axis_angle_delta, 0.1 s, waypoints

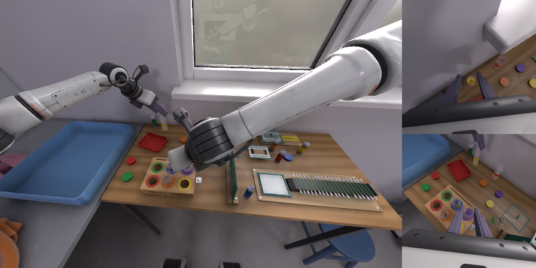R 420 67 108, 45 28 -85, 53 -85 0, 29. L 682 225 112, 47 -25 -85, -47 -88 0, 47. Base. Camera 152 4 489, 72 3 -70, 5 -100 0

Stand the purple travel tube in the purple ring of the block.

right position: 0.0 0.0 -1.3; rotation: 0.24 -0.35 -0.91 0.8; gripper: 2.5
left position: 0.0 0.0 0.0; rotation: 0.61 -0.03 -0.79 0.6
base: 0.0 0.0 0.0
